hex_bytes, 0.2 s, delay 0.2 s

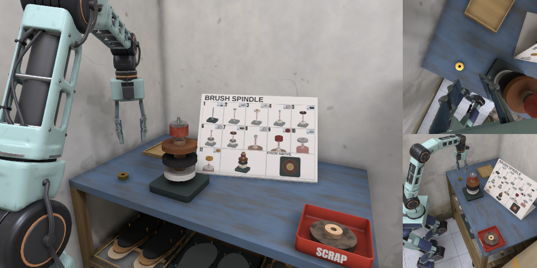R -223 280 826, 1 100 0, 96 -1 28, 55. Base. Camera 443, 0 31 95, 100 0 0

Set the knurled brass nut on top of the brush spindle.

87F75C9D77FF7EF68E9A3800800800
